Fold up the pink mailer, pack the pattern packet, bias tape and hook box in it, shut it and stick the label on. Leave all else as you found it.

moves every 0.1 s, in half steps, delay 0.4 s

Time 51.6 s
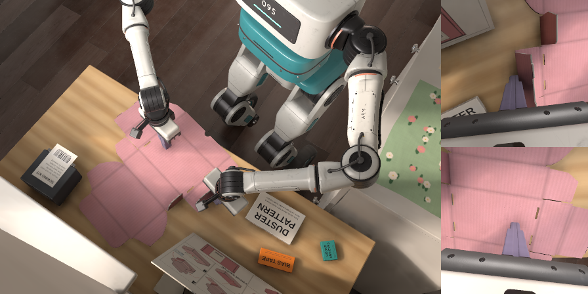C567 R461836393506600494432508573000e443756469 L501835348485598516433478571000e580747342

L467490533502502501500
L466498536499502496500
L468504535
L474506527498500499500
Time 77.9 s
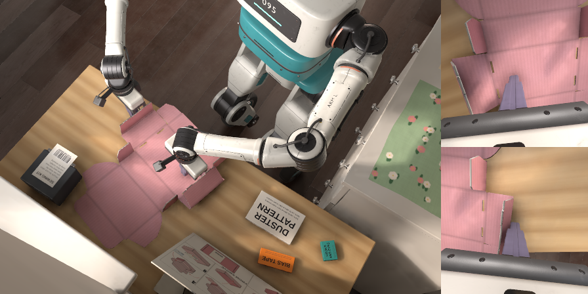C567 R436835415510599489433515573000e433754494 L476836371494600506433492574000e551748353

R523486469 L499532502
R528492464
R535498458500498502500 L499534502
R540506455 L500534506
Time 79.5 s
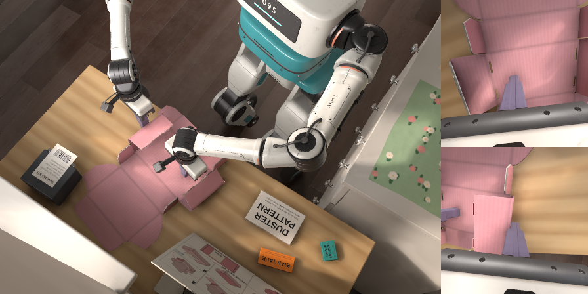C567 R445829404514598484434521572000e434752488 L476836370495600505433493573000e550748353

R528502569517500516500 L543486539
R547506562526500522500 L545498538e525488485
R550512551528500522500 L534510528e515496492
R548520535526500522500 L518530514e504512499
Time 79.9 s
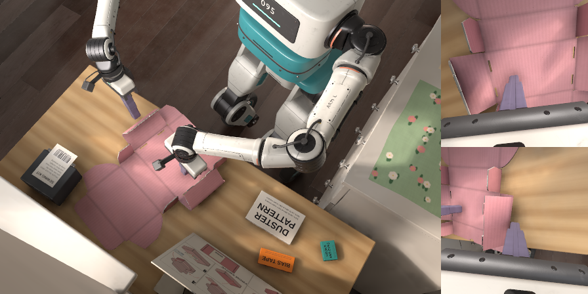C567 R437826415524594474438535570000e432753505 L477834372495600506433492574000e551747352

R542524520524500521500 L505544505e499518502
R525516508514500513500 L500532502e497514503
R507508502505500503500
hold
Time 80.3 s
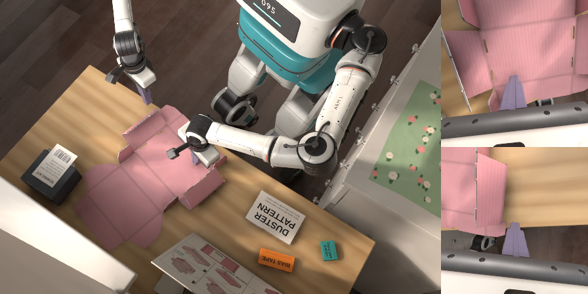C567 R447827428508599491433512574000e431749508 L485834379494600506433492574000e556745349

hold
hold
R502522491
R505540486
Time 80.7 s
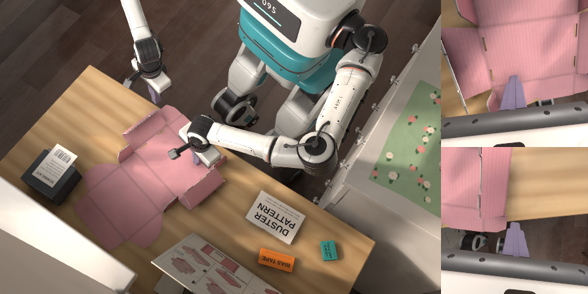C567 R452830430499600499433500574000e432750501 L485835379494600506433492574000e556745350

R503536489
R500520494
R504508493
R506504490
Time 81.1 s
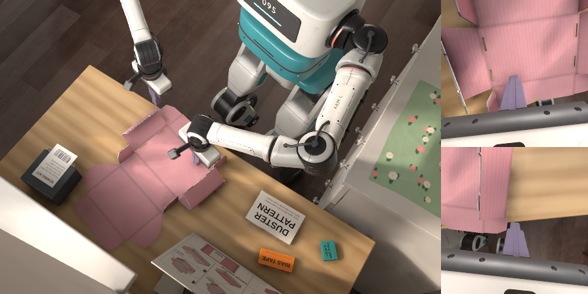C567 R452833429500600500433500574000e432751500 L485835379494600506433492574000e556746350

R504502491
R502500493 L500532502
R502490491
R506480490
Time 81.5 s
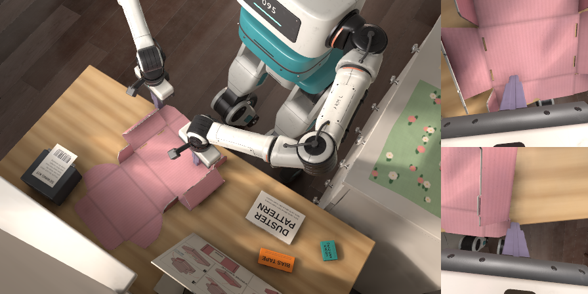C567 R453836427500600500433500574000e432753498 L485835379494600506433492574000e556746350

R509472485
R513468480
R516468475
R520474472
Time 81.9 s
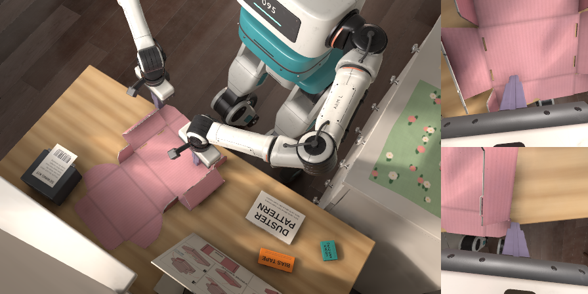C567 R454835427499600501433499574000e432753497 L485835379494600506433492574000e556746350

R515488478
R507504488
R489520507
R475534523
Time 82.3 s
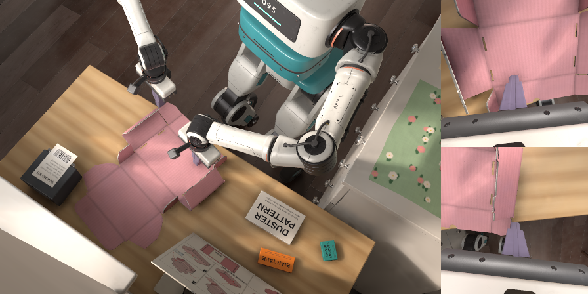C567 R455828425499600501433498574000e432750495 L485835379494600505433492574000e556746350

R478546520
R489548507
R502530493
R509508485500500498500
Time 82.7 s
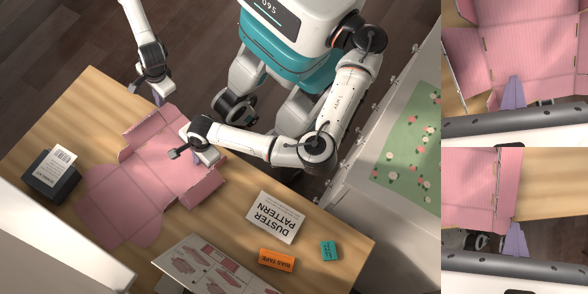C567 R455828426499600500433499574000e432750495 L485835379494600506433492574000e556746350

R511488485489500488500
R511476485478500479500
R513474480473500476500e496496559
R519480477473500476500e500500548
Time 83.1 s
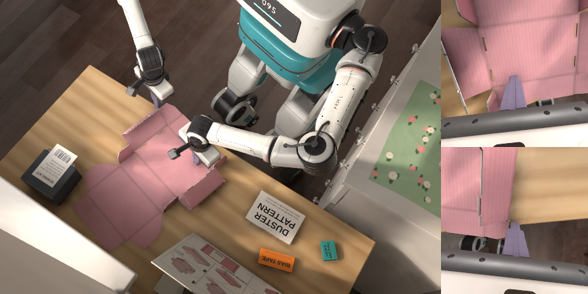C567 R454836427500600500433500574000e432753498 L485835379494600506433492574000e556746350

R522488472476500477500
R522500472479500483500
R518506473487500489500
R519506477497500497500
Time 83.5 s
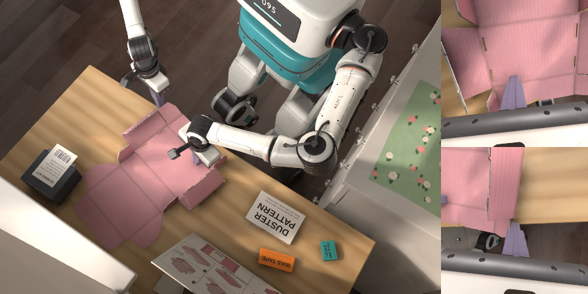C567 R456831424515598484435522573000e432753506 L485835379494600506433492574000e556745350

R514486482505500505500
R511470485511500510500
R520478472513500509500
R529500462512500507500
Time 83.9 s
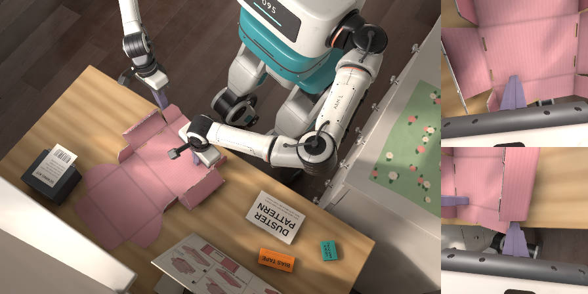C567 R462830418525593472438538569000e432756510 L485835379494600506433492574000e556745350

R530522463507500504500
R523536469
R515544478
R511544485
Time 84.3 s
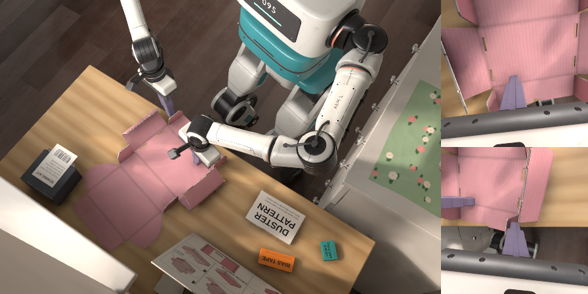C567 R466826414519596479436528571000e432753502 L485835379494600506433492574000e556745350

R504530493
R500508498500500500500
R495486503505500503500
R488462509510500508500
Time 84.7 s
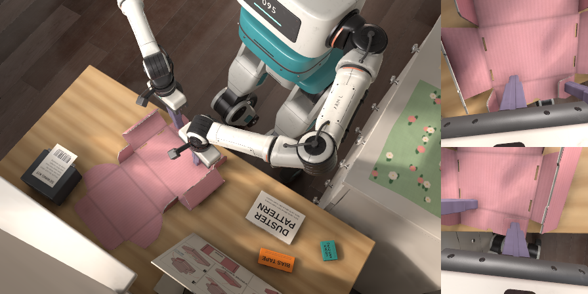C567 R471833408518597481435526572000e434756491 L485835379494600506433492574000e556745350

R482450517513500511500
R475456523516500513500
R470466528516500514500
R469474531516500514500 L502528500
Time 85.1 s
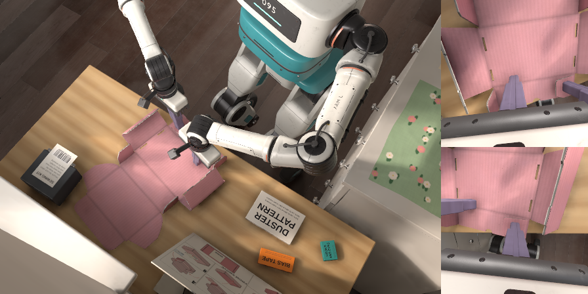C567 R470832408515597483435523572000e435757490 L485835379494600506433492574000e556745350

R471476530513500511500 L505502497
R475476525510502506510 L501474496502500501500
R490472509505516503507 L470466504511500510500
R505472495502528501509 L434472517521500519500
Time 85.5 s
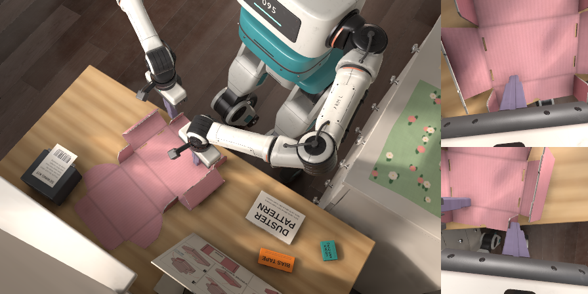C567 R465822414505600494433508574000e434749488 L485835379494600506433492574000e556745350

R509474487502534500500 L422488520526500522500
R511474487500536500505e503480487 L426494519527500524500
R510476489500536500500 L434496515527500524500
R508482490500534500513 L441498511524500523500
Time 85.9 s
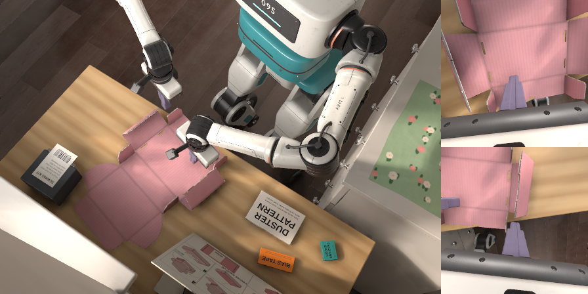C567 R462816418500600499439501579000e433745488 L481831380489599512434484573000e557744349

R502492493498534499500 L464500505514500515500
R501496496496534499517 L488500501
R501498498496536499500
R501498498498536500509
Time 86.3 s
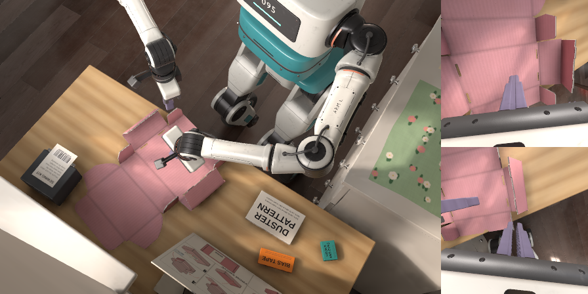C567 R464811415500600500463500593010e434741485 L465829383473591531439459567000e556751350

R499498496498534500500
R499498496498534499509
R499498496496534499500
R499500496496534499510
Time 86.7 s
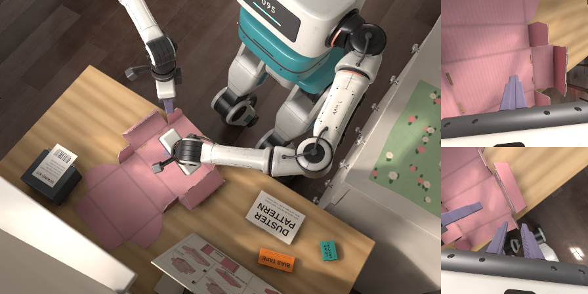C567 R464809414500600497489503599042e434741485 L462829384469588535441453566000e556754351

R499500496498536499500
R499500496498536500518
R497502495498534500500
R497504495498534500518
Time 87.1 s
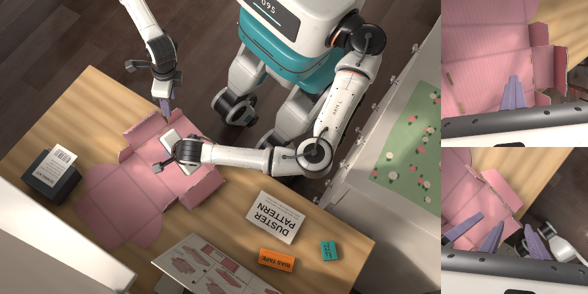C567 R464809413499600495516505599060e434741485 L462829384469588535441453566000e557754351

R494506493498534500500
R493508496500534500517
R493510496500536498500
R493512496498534499514
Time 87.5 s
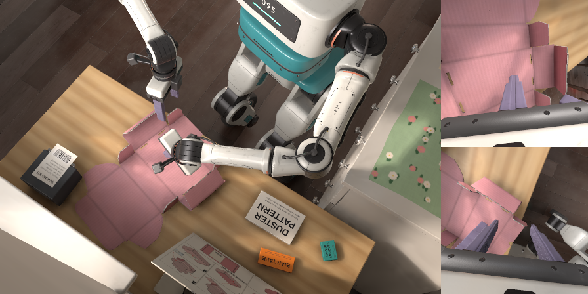C567 R463809412498600494545507589097e434741485 L462829384469588535441453566000e557754351

R492524494498528500500
R492534494499520502500e502510493
R495526497500510500500e501502496
hold
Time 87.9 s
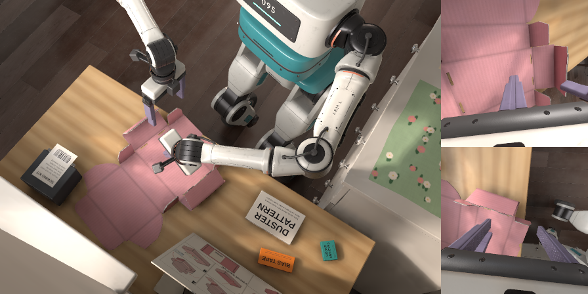C567 R462811411497600494565507576125e434742484 L462829384469588535441453566000e557754351

hold
hold
hold
hold
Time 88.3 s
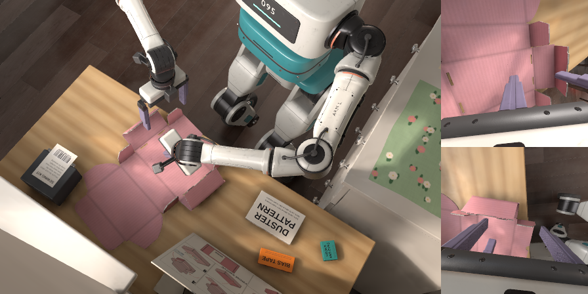C567 R460816410496600494574507567128e434744484 L462829384469588535441453566000e557755351

R502500501 L500500502
R502498501 L503500503
hold
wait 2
R500534498 L500522500
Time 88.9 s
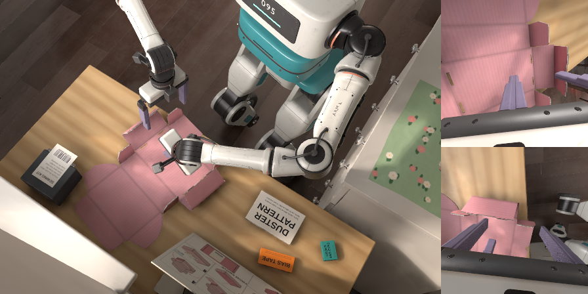C567 R461816411496600494574507567128e434744484 L462829384469588535441453566000e557755351

R497560497 L502544500500498500500
R497546497 L500550502
L497538503
R492498492 L499534502
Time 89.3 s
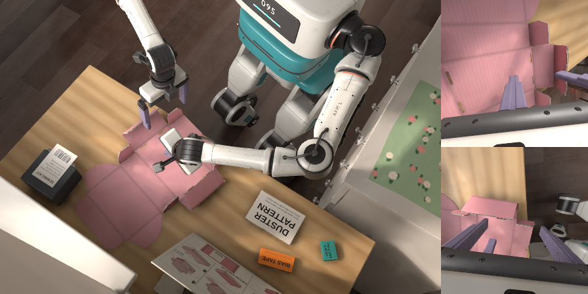C567 R461816410496600493574508567128e434744484 L463829384468588535441453566000e557755350

R481494484
R476486477498500500500 L499532502
R473480476
R468480473499500502500
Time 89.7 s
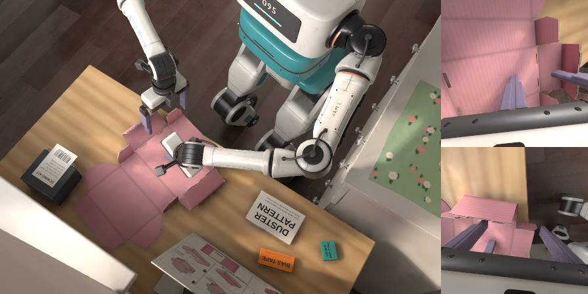C567 R461824410496600494574508567128e435748483 L463835384467588534441453565000e557758351

R463486468
R458494465
R456500466
R456506466495500505500
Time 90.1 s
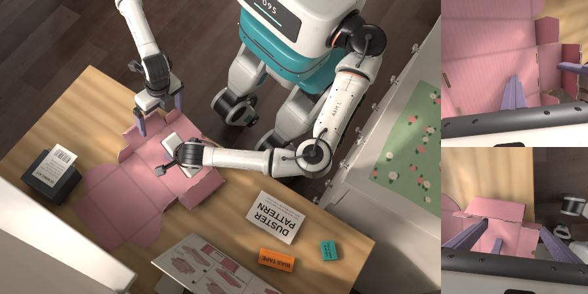C567 R457820406496600493574507567128e435746482 L463835384468588535440453565000e556758352

R459510467494500508500
R466516472492500508500
R471518476492500508500
R475522482492500510500
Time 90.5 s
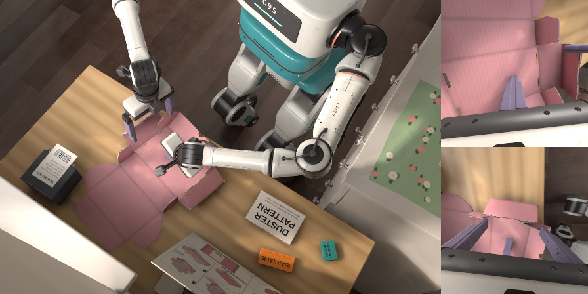C567 R450817400496600494574507567128e437745478 L463835384468588535440453565000e556758352

R480524485492500510500
R485524491
hold
R485520491503500497500
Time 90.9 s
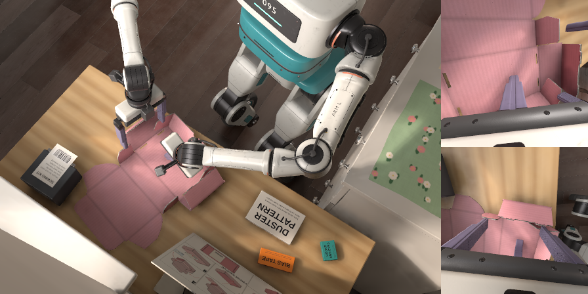C567 R444817395493599490573512567128e438745475 L463835384468588535440453565000e556758352

R478518485510500491500
R472510478510500491500
R473508476510500489500
R481536482513500486500
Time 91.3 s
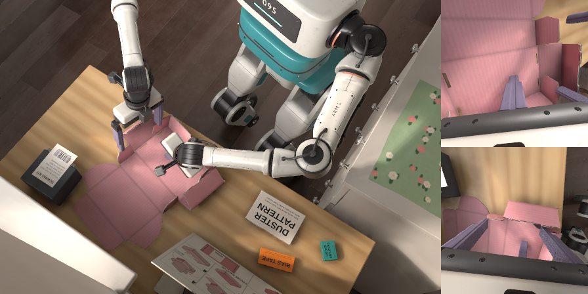C567 R442817393492599489573514567128e438745475 L463835384468588535440453565000e556758352

R490562492516500483500
R495550497510500489500
R498520499503500497500
R500502502
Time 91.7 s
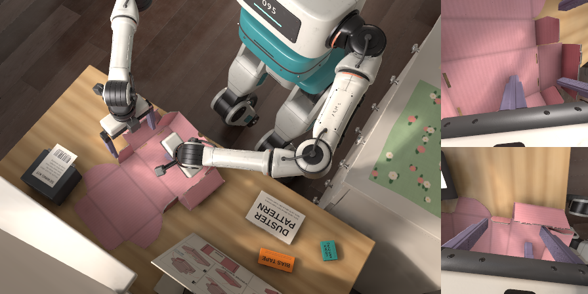C567 R437820389501600499574500567128e443746465 L463835384468588535440453565000e556758352

R506496507501500498500
R513486511503500495500
R519476516504500493500
R522472521508500492500
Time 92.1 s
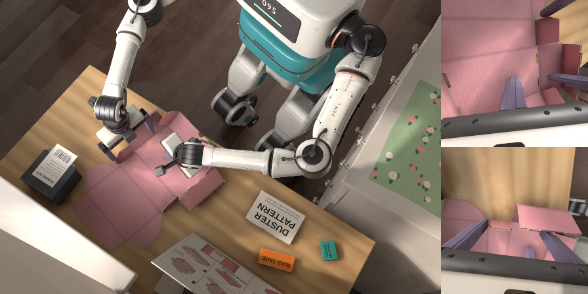C567 R437827389508600505573491567128e451751457 L463835384468588535440453565000e556758352

R525476525510500489500
R530480528510500489500
R532484529510500489500
R533492531
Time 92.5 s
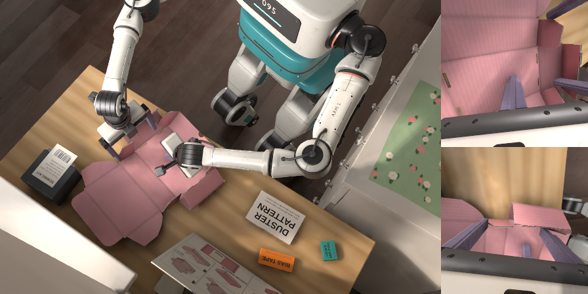C567 R439822390510599506573489567128e448749459 L463835384468588535440453565000e556758352

R533502533503500497500
R533512531499500502500
R530520529494500508500
R525526527490500511500
